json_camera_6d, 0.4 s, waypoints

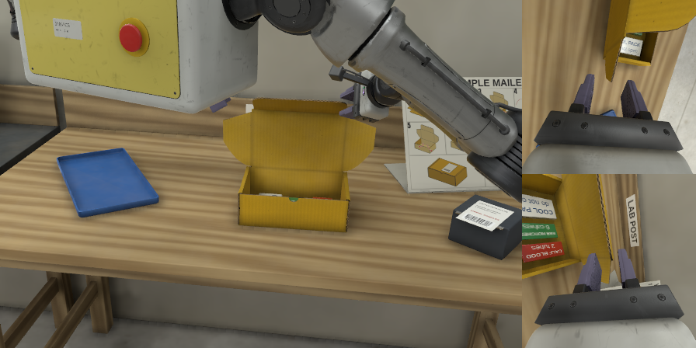R 193 -149 1185, -44 15 88, 8 -97 21, 30. L -97 -169 1281, 48 84 26, -10 35 -93, 45. Base. Camera 608, 2 -91 -41
{"right": {"position": [0.193, -0.149, 1.185], "rotation": [-0.893, -0.163, -0.419, 0.080, -0.975, 0.209], "gripper": 0.030}, "left": {"position": [-0.097, -0.169, 1.281], "rotation": [0.874, -0.417, -0.249, -0.099, 0.349, -0.932], "gripper": 0.045}, "base": [0.000, 0.000, 0.000]}

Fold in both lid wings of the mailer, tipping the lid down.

{"right": {"position": [0.262, -0.157, 1.202], "rotation": [-0.869, -0.405, -0.283, 0.104, -0.710, 0.696], "gripper": 0.045}, "left": {"position": [-0.096, -0.169, 1.281], "rotation": [0.874, -0.417, -0.249, -0.099, 0.348, -0.932], "gripper": 0.045}, "base": [0.000, 0.000, 0.000]}
